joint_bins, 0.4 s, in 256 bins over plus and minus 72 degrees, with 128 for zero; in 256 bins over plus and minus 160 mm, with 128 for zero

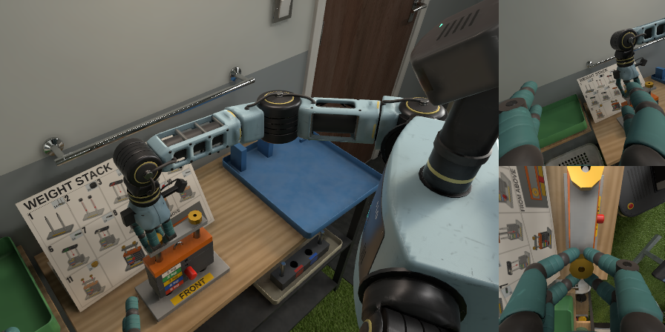R joints 85 -2 -85 56 -97 92 84, 531 45 215, 0 0 -100, -90 44 0, 4, tips 19 -10 130, 19 10 131, -19 9 130, -19 -9 130. L joints 4 20 45 129 -89 83 -142, 444 323 416, 77 -63 -7, -62 -72 -32, 112, tips 19 66 131, 19 -66 131, -19 -66 131, -19 66 131. Torso joints 682. Base. Camera 190 451 871, 24 -71 -66, -94 -34 3

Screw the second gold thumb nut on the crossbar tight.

127 128 130 128 126 129 211 0 128 128 128 128 128 128 128 128 128 128 128 128 128 128 128 128 128 128 128 255 128 128 128 128 128 128 128 128 128 128 128 128 128 128 128 128
